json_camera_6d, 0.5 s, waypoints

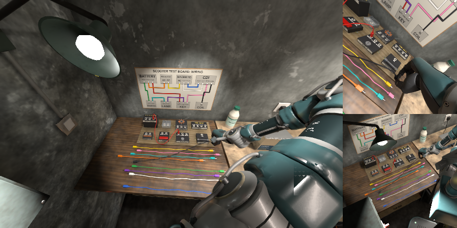R 266 179 710, -2 74 67, -13 -67 73, 0, tips 15 38 123, 17 58 125, 7 45 62, -10 42 56, -22 42 51. Base. Camera 718, 0 -75 -66
{"arm": {"position": [0.266, 0.179, 0.710], "rotation": [-0.992, 0.074, -0.105, -0.128, -0.668, 0.733], "gripper": 0.000, "thumb": [0.015, 0.038, 0.123], "index": [0.017, 0.058, 0.125], "middle": [0.007, 0.045, 0.062], "ring": [-0.010, 0.042, 0.056], "little": [-0.022, 0.042, 0.051]}, "base": [0.000, 0.000, 0.000]}

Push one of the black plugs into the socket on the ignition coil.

{"arm": {"position": [0.267, 0.149, 0.736], "rotation": [-0.947, -0.091, -0.309, -0.175, -0.661, 0.730], "gripper": 0.000, "thumb": [0.021, 0.067, 0.109], "index": [0.022, 0.028, 0.109], "middle": [0.007, 0.045, 0.062], "ring": [-0.011, 0.043, 0.056], "little": [-0.022, 0.042, 0.051]}, "base": [0.000, 0.000, 0.000]}
